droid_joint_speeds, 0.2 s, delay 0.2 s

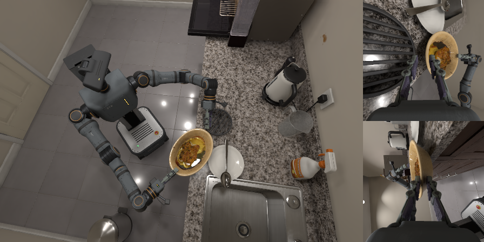R joints 75 -5 30 73 -96 13, 662 50 44, -11 95 -29, 5 -28 -96, 15. L joints 38 63 97 92 -84 41, 572 364 69, 61 -50 -62, 16 -69 70, 28. Torso joints 489. Camera 777 68 987, -32 19 -93, 60 80 -5

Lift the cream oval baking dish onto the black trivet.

[0.00, 0.00, 0.00, 0.00, 0.00, 0.00, 1.00, -0.01, 0.00, -0.01, 0.02, 0.01, -0.02, 0.74, 0.000]
